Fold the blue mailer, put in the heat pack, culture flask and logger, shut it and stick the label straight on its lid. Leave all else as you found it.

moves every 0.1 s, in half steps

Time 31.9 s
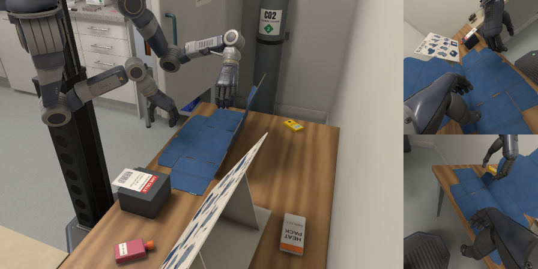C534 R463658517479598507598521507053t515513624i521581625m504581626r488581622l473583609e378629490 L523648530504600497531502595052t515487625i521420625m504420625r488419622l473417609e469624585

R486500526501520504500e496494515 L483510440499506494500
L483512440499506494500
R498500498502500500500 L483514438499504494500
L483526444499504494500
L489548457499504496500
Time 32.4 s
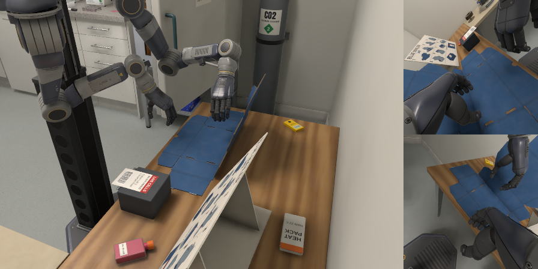C534 R462659520478597510597523498053t515513624i521581625m504581626r488581622l473583609e378629491 L519652513509600496536500593052t515487625i521420625m504420625r488419622l473417609e469626580

L496570470500502498500
L502582486
L503580495
L502568498
L498546498
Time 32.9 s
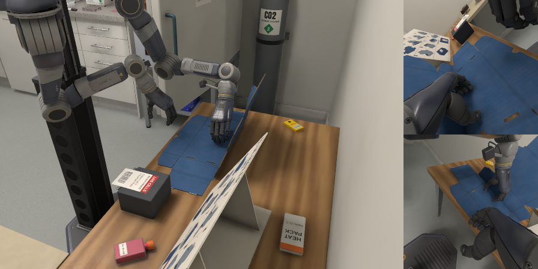C534 R462658520478597510597523498053t515513624i521581625m504581626r488581622l473583609e378629491 L519672509510599496537500593053t516488624i521420625m504420625r488419622l473417609e465628576

L496528503
hold
L500528502t500498500i501498501
Lt500497500
Lt500497500i501497502
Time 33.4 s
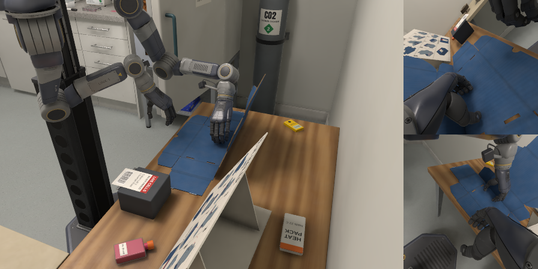C534 R461659520478597509597522498053t515513624i521581625m504581626r488581622l473583609e378629491 L519672509510599496537500593053t515489624i520421624m504420625r488419622l473417609e465629576

hold
R504500497 Lt500496500
hold
Li501496501
hold
Lt500496500i502496501
Lt500495501
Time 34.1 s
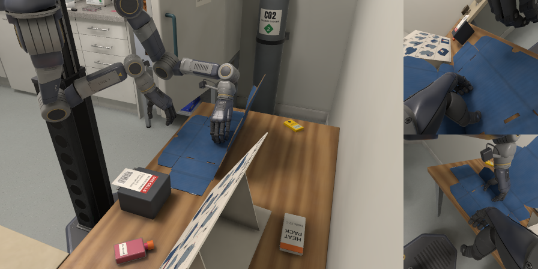C534 R461659520478597509597522498053t515513624i521581625m504581626r488581622l473583609e378629491 L519672509510599495537501593053t515488624i521420625m504420625r488419622l473417609e465629576

Rt513506501i500508500m500503500 Li502496501
Rt540527495i502528495m499521502r499510501l499503499
Rt553549479i504546485m500546495r498528498l495513496 L498530500i501496501
Rt541566462i504547477m500561480r496548488l492523490 Lt500496500
Rt501569454i503532480m501549475r496550477l490531483
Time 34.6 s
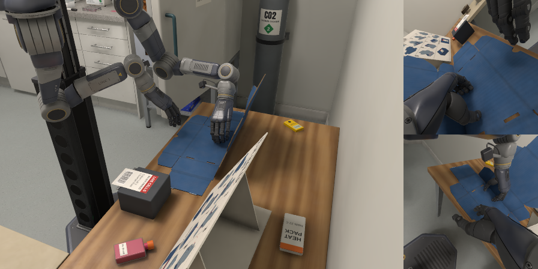C534 R461659520478597509597522498050t574568599i525631609m504636616r485619617l467600603e378629491 L519672509510599495537501593052t515487625i521420626m504420625r488419622l473417609e465629576

Rt486547467m500527481r497534479l492525482 Li501495500
Rt490520483i501506494l495516486 Lt500496499
Rt498502499i501499501m500496505r500504497
Rt498492510i502489509m500453524r501478515l500496503
Rt489486516i502482515m501403507r504424517l505464518
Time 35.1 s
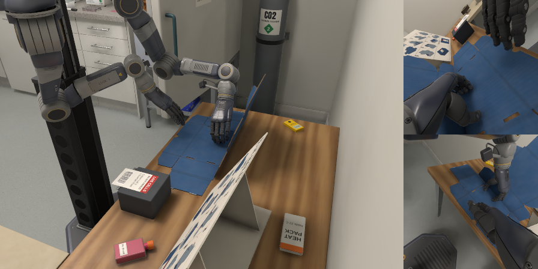C534 R461658520478597509597522498017t558597582i527633607m504625622r483630610l461618590e378629491 L520672509510599495537501593052t515487624i521419625m504420625r488419622l473417609e465629576

Rt479482516i502478515m501398459r507398479l514425502 Lt499496500
Rt478486510m501436438r506422444l517424466
Rt484491503i501491505m500481456l507454453
R504500497t492498498i500493504r501496474l505489464
Rt497497500m500501495r500500494l504500490 Lt499496501
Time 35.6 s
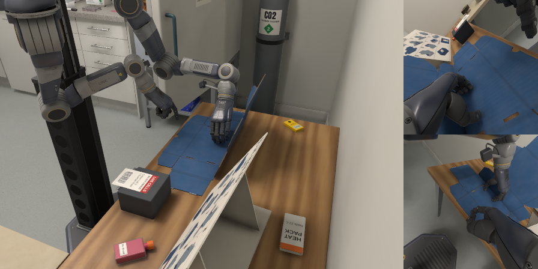C534 R461658520478597509597522498000t533581593i529613620m505539568r490537562l477537557e378629491 L520672509510599495537501593052t515487624i521419625m504420625r488419622l473417609e465629576

R502504498t500497502r500501496l501500495 Li501497501
R500530498t500497502
R498556498r500500498l500500498
R498558498500498500500r500500499l500501500
R500546498
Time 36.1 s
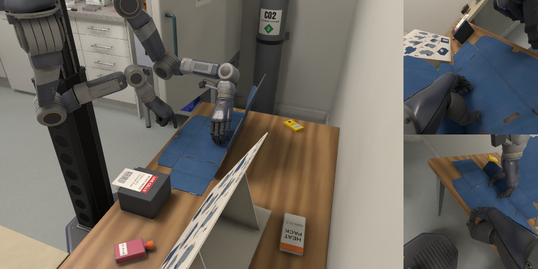C534 R460669520478597509597522499000t533578595i529610622m505540564r490537559l478537555e376630487 L519672509510599495536501593052t515487625i521420625m504420625r488419622l473417609e465629576

R502526498
hold
R504502497i500501499
hold
Ri500501499
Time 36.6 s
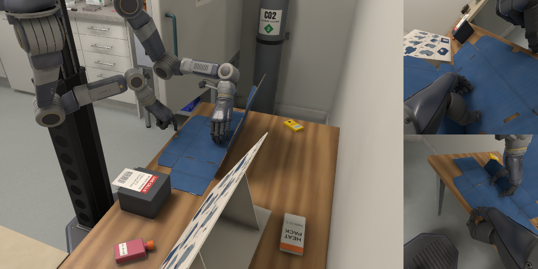C534 R460671520478597509598522499000t533578595i529611621m505540564r490538559l478538555e375630486 L519672509510599495536501593052t515487625i521420625m504420625r488419622l473417609e465629576

Ri500499500
R508500497i500499500 Lt499497499
R517500493
R521504491497500496500
R511510494494500485500
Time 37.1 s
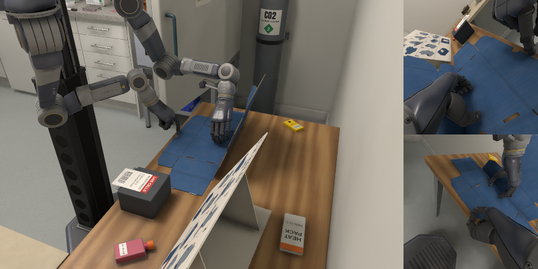C534 R463671519481598508598519499000t533578595i529606622m505540564r490538559l478538555e377631486 L519672509510599495537501593052t515487624i521420625m504420625r488419622l473417609e465629576

R504514497490502475500i500502500 Lt499496500
R502516498490502473500 Li502496501
R501516496490500473500i499506499
R501516496488502474500i499506498
R503516495488502474500i499507498
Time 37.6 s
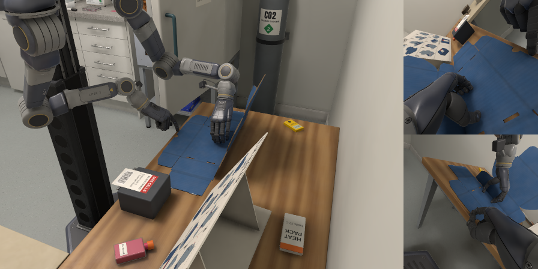C534 R463675519507600498600493498000t533578595i529604623m505540564r490538559l478538555e367628481 L519672509510599494536502593052t515487624i521420625m504420625r488419622l473417609e465629576

R505516493488502474500 Lt499496501
R505510493490502475500i498509497
R507496493491502481500i498512496
R511482492494502487500i498513495 Li502496500
R517474489497502492500i498514495
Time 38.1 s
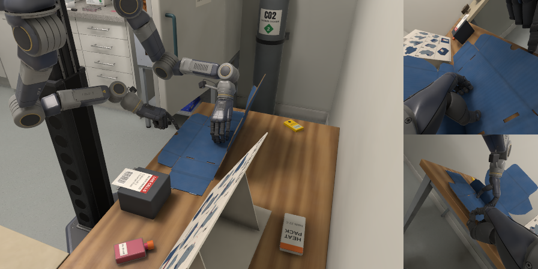C534 R464674519525596491597475500000t533578595i529603624m505540564r490538559l478538555e362626478 L519672509510599495536501593052t515486625i521419625m504420625r488419622l473417609e465629576

R522472483501500496500i498515494
R530474473506496499500i498516493
R536476458510492499500i498518493
R542480443512488498500i497519492 Lt501498500
R544482433510486499500i496517494 Lt504499500i502500501
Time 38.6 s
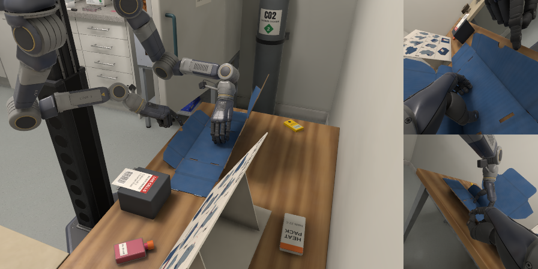C534 R470668512526596501596474509000t533578595i531608622m505540564r490538559l478538555e361627474 L520672509511599494536501593052t509485624i520415625m504420625r488419622l473417609e465629576

R546482426504486501500i495517493 Lt507499500i502502501
R544482433501486504500i495511494 Lt508500500
R545486437501488504500i496509495 Lt509500500i502503501
R546494441501492504500i496508496 Lt509500501i502504501
R545504447500496502500i496503499 Lt510500501
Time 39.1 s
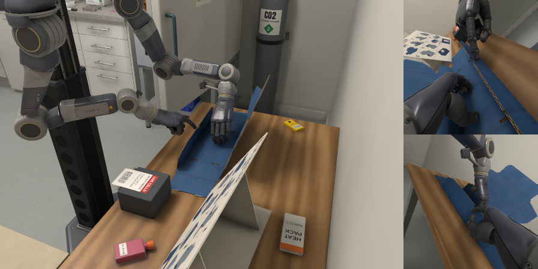C534 R481665496523597506595477521000t533578595i529620617m505540564r490538559l478538555e369631468 L520672508511599494537502593053t511486624i521416625m504420625r488419622l473417609e465629576

R540516456500498500500 Lt510499501i502505501
R535526464500500498500i497498501 Lt510499501
R525524476i497496502 Lt510499501i502506501
R512514486i497495502 Lt507498500i501501500
Ri497494503 Lt503494500i500502500m500501500
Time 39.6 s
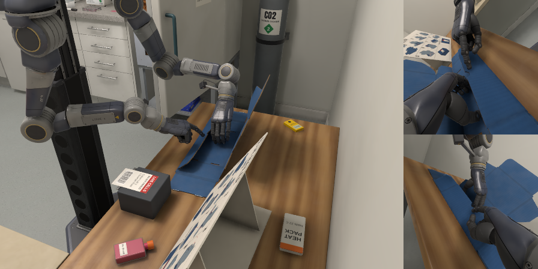C534 R487669490524597506594475522000t533578595i529619617m505540564r490538559l478538555e375633467 L520672508511599494537501593054t515487624i521416626m504420625r488419622l473417609e465628576

Lt501489499i500505499m500503499
Ri498492504 Lt501485498i500507499m500504499
Lt501488499i501507500m500502500
Ri499492503 Lt502492499i501507500
Lt502495500i502506500m500498500
Ri499493503 Lt502496500m500498500
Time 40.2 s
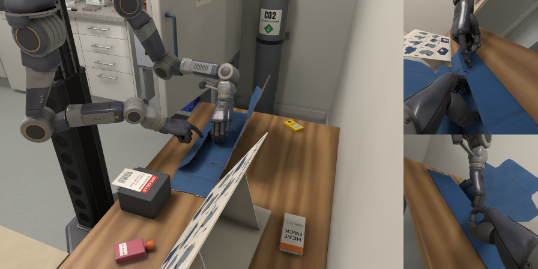C534 R487669490525597506594474522000t533578595i528613620m505540564r490538559l478538555e374633467 L520672509511599495536501593052t513485624i519415625m504422625r488419622l473417609e465629576

Ri499494502 Lt502497501i502505501
R502506498i499494502 Lt502498501i502504501
Ri499494502 L496528503502502502500
Ri499495502
Lt502496500i501504500
Lt502495500
hold
Ri499497501
R493498495499496506500i499498501
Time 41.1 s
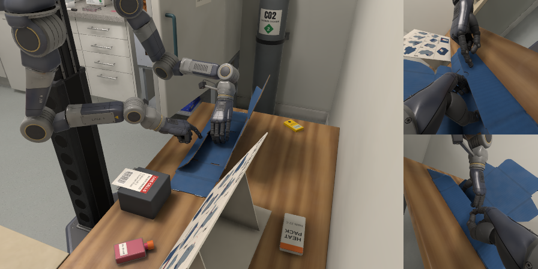C534 R487669490525597506594474522000t533578595i529608622m505540564r490538559l478538555e374633467 L520672509511599496537500593053t513486624i519415624m504421625r488419622l473417609e465629576

R476480489496482511500 Lt502496500
R463470483494472515500
R456474476496468513500i499500500
R449482471496466511500 Li502504501
R441492472494466513500i499502500
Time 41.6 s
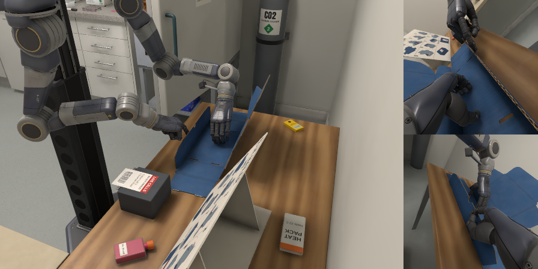C534 R476663485514599507588485545000t533578595i528607623m505540564r490538559l478538555e372632468 L520672509511599495537500593053t514486624i519416624m504421625r488419622l473417609e465629576

R447480474494468513500i500503499
R467446471493472509500
R485418468495474507500i501502499 Lt502495500
R495408468495476509500
R498424474495482507500
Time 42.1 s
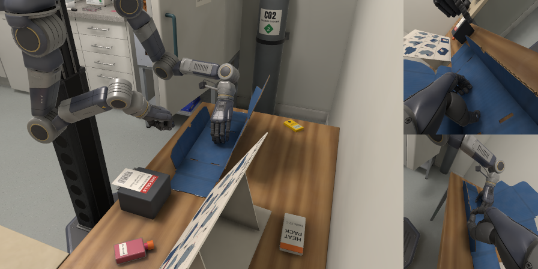C534 R467647476504600504574494567000t533578595i528610622m505540564r490538559l478538555e383635468 L520672509511599495537501593053t514486624i519416625m504421625r488419622l473417609e465629576

R500462488499490504500
R499490496
hold
hold
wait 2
R504502501
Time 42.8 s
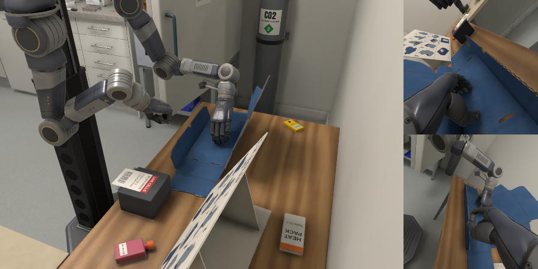C534 R466642475503600503571496570000t533578595i529610622m505540564r490538559l478538555e389636467 L520672509511599495537501593053t514486624i520415625m504421625r488419622l473417609e465629576

R505502503
hold
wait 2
Rt500499501
Rt499487514i498499501m500498510r500499503l501499500
Rt494461528i495498502m500508537r500498525l502494510
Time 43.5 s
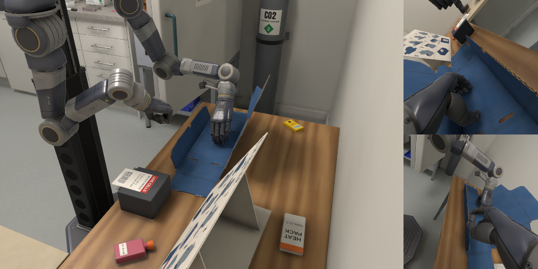C534 R467642475503600503571496570000t533576598i528610622m505540566r490537559l478538555e390636467 L520672509511599495537501593053t514486624i520415625m504421625r488419622l473417609e465629576

Rt486427529i493496502m499536556r498521555l500504538
Rt487432517m500559549r496553559l496537553
Rt487446502i497497501m501558525r498564538l494572535
Rt493472495m498536505r500546511l496560512
Rm499516499r501521499l496529496
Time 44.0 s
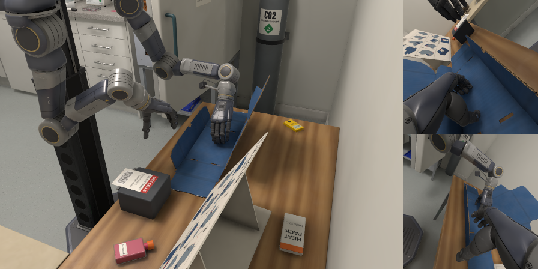C534 R467642475503600503571496570095t517493625i521606624m505601626r488594624l473594607e389636467 L520672509511599495537501593053t514486624i520415625m504421625r488419622l473417609e465629576

Rr500513498l499510495
Rl499506497
R504500499t500507501i500494501m500496500r500499499l499501500 L494524503
R517500493500494500500t500516501i500484501m500487500r500489500l500493504 L496490503e505496507
R534498487500488500500t500517501i500485501r500489500 L496450503
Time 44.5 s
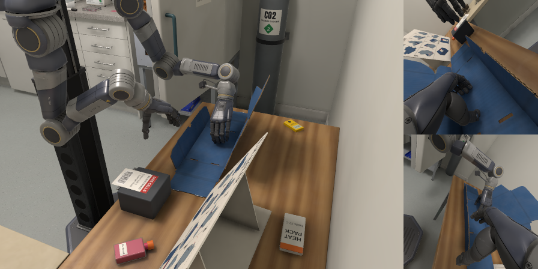C534 R468642474502600503570496572089t515495624i521598625m504601625r488600622l472600604e392636466 L519671509510599496537500593049t515483624i521418625m504421625r488419622l473417609e466628577

R540494486500486500500t500513500i500488500m500488500r500489500l501491504 L499412506500498500500t500504500m500499500
R536496486500486500500i500489500m500488500r500489500l500490503 L492402513500496500500
R529496490500488498500t500507500i500495500m500488500r500489500l500490502 L487424524500490502500
R514498496i500495500m500495500r500495500l500493501 L491464518
R502500500i500497500m500496500r500495500l500496500
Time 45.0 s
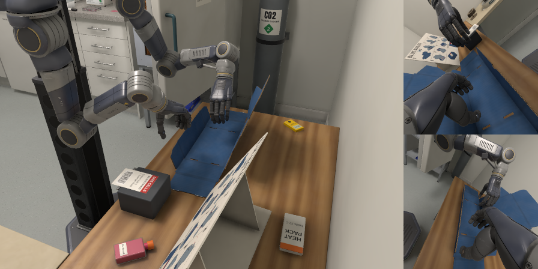C534 R478641471502600504561496579057t515511624i521583625m504583625r488584622l472585609e404636464 L518652512509600496532500595052t515487624i521419625m504420625r488419622l473417609e467627579

Rt500509500i500495500m500499500
Rt500501500i500499500m500497500 L498498500
R506498497500496500500t500509500i500495500m500497500 L494488513498494502500
R517496493498492500500t500497500i500501500m500499500 L491472532499486504500
R531498493498488500500 L482466555497478505500
